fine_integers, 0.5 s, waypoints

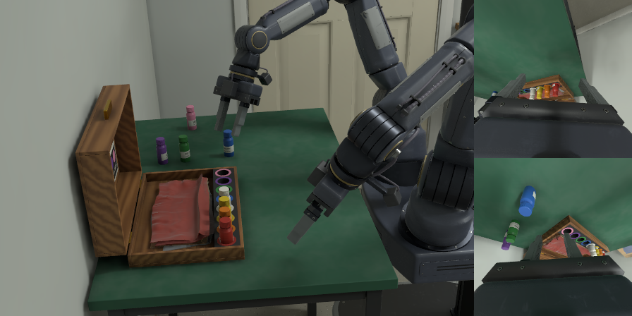R 511 -82 105, 33 35 -88, -73 68 0, 44. L 374 349 110, 45 -27 -85, 52 85 0, 110. Base. Camera 508 1302 734, -1 -89 -46, -100 4 -6
51104,-8161,10503,-10648,24457,2689,4387,37402,34913,10990,7047,25098,-1920,10965,0,0,0

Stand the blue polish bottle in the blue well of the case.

50690,-14388,8024,-9201,24958,2360,4387,37409,34890,10995,7045,25104,-1907,10965,-4,-5,1
